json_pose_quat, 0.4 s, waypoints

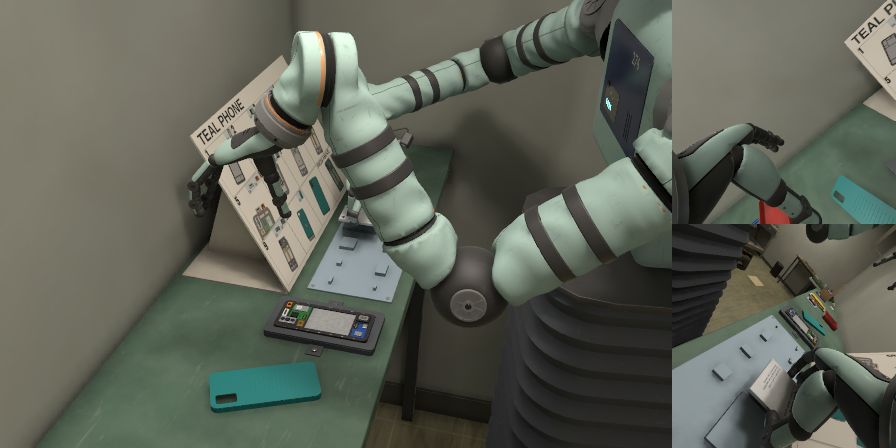R 425 -226 42, 0 0 -100, 15 99 0, 31, tips 13 9 92, 13 69 92, 6 36 57. L 535 186 285, 0 0 -100, -100 0 0, 81, tips 13 10 103, 18 -89 104, 3 -90 105. Base. Camera 346 899 695, 9 -86 -51, -99 -11 1
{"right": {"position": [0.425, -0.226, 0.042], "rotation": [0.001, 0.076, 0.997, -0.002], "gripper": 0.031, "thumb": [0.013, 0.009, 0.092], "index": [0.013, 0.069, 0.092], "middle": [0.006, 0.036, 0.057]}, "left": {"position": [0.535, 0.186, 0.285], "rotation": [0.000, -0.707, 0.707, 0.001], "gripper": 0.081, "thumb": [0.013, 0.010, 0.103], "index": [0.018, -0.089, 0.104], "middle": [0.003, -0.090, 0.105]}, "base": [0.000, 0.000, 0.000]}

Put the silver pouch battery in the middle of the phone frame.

{"right": {"position": [0.433, -0.125, 0.046], "rotation": [0.005, 0.076, 0.997, -0.001], "gripper": 0.016, "thumb": [0.013, 0.017, 0.091], "index": [0.014, 0.061, 0.091], "middle": [0.006, 0.037, 0.054]}, "left": {"position": [0.535, 0.186, 0.284]}}
